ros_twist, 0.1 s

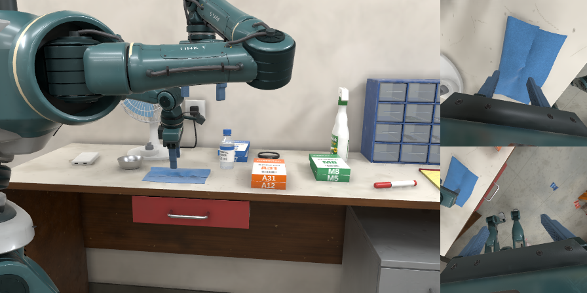R 380 -172 395, 0 0 -100, 0 -100 0, 110. L 509 89 164, 21 19 -96, -72 -63 -28, 58. Base. Camera -247 -827 469, 71 67 -22, 69 -72 1

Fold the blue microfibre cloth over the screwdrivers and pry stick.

right_twist: {linear: {x: 0.000, y: 0.000, z: 0.000}, angular: {x: 0.00, y: 0.00, z: 0.00}}
right_gripper: {position: 0.110}
left_twist: {linear: {x: 0.074, y: 0.041, z: 0.008}, angular: {x: -0.52, y: 0.55, z: 0.00}}
left_gripper: {position: 0.058}
cmd_vel: {linear: {x: 0.000, y: 0.000}, angular: {z: 0.00}}
